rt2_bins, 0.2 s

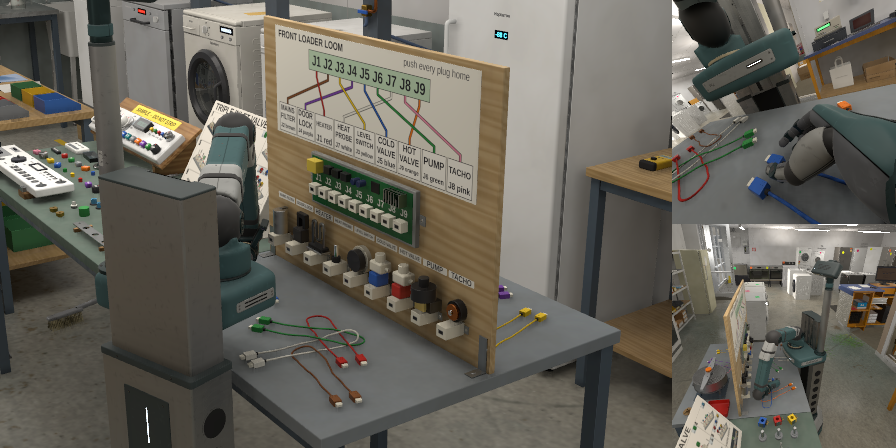R 306 134 26, -22 -88 -42, -97 24 0, 18, tips 15 24 124, 15 70 125, 6 44 74. Base. Camera -1349 -1437 995, 74 59 -33, 62 -78 -1

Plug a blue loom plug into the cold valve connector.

0 126 124 124 128 128 127 208 128 128 128 128 128 128 128 128 128 128 128 128
